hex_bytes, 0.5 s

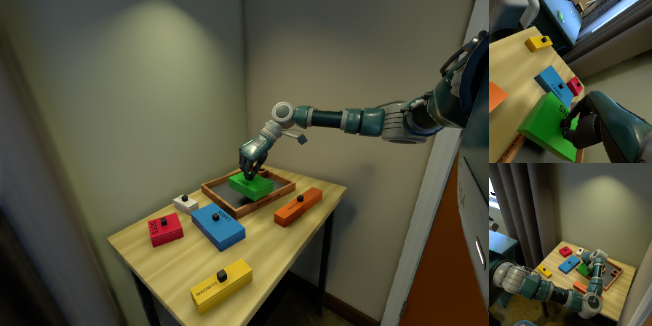R 1 323 663, -25 95 21, -76 -6 -65, 3, tips 15 33 124, 16 59 125, 6 44 70, -10 40 62, -20 37 57. Base. Camera 1211, -2 39 92, 100 6 0

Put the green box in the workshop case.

69529B83883C7F388AFFF800800800800800800800800800800800800800800800800800800
